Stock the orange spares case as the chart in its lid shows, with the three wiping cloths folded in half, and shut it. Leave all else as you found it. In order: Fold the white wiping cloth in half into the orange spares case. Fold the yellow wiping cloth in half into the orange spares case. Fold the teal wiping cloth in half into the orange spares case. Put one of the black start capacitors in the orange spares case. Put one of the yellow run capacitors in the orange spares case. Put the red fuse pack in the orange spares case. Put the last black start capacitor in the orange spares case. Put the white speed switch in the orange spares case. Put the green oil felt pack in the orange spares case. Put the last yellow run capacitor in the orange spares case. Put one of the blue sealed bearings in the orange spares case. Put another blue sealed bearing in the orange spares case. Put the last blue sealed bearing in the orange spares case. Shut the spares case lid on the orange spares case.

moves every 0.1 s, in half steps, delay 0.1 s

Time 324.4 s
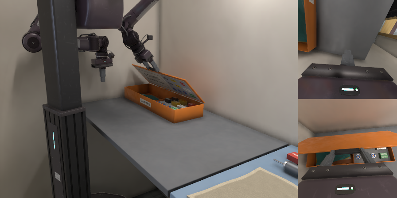C517 R507565610553578533553500415080e521461573 L435584618500600500425500434000e363527567

hold
R497512497
R490520494
R485528490500500503500
R481534489499500504500
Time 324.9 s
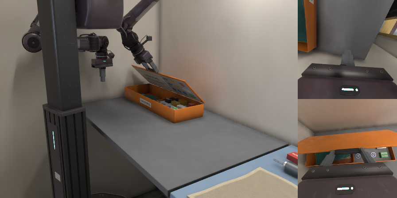C517 R505567609553578533553500415080e520463574 L435584618500600500425500434000e363527567

R479538487
R481540489
R481542489499500502500
R482542490
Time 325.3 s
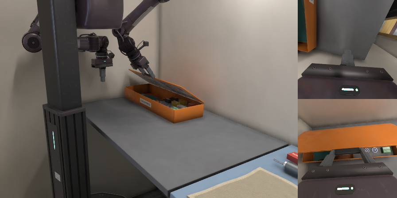C517 R500574606552579532553500415080e516469575 L435584618500600500425500434000e363527567

R484542491e496534499
R487542491499500504500e505538491
R490544494e504532493
R491542495e501538490
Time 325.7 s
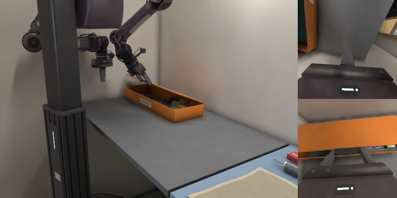C517 R496583603551580532553500415080e514478575 L435584618500600500425500434000e363527567

R493540496e509538487
R494538498499500502500e510536485
R496534499e513536482
R497532500e513532482
